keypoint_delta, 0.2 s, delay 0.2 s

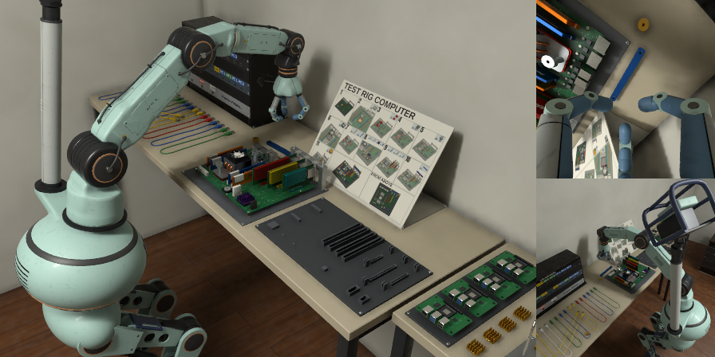R 65 770 1635, 0 100 0, 77 0 64, 39, tips 0 -28 133, 24 13 133, -24 14 133. Base. Camera 891, 0 52 85, 100 0 0

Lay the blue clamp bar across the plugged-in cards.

R500574500498501497504501503t500500500i500500500m500500500 B500500500
